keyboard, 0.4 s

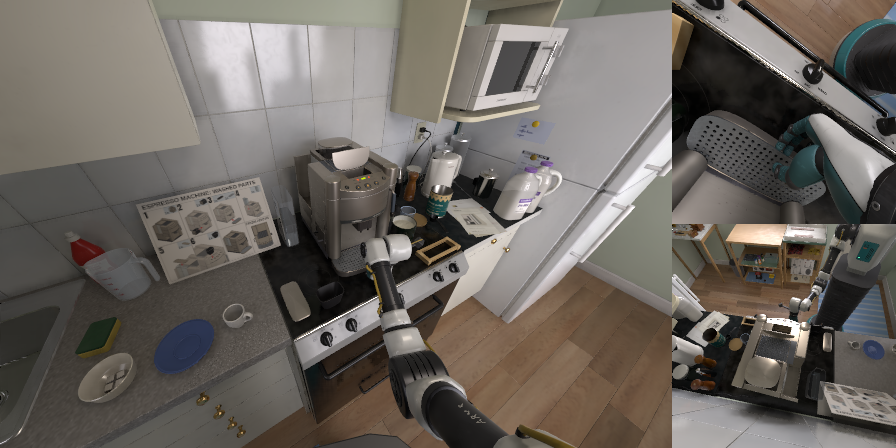R 129 620 580, -35 47 81, 19 88 -43, 17, tips 15 31 124, 24 63 126, 6 63 126, -10 40 66, -21 39 59. Base. Camera 1576, -1 60 80, 100 1 0

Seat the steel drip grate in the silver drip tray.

> a2 w3 x1 middle 0 -1 -1
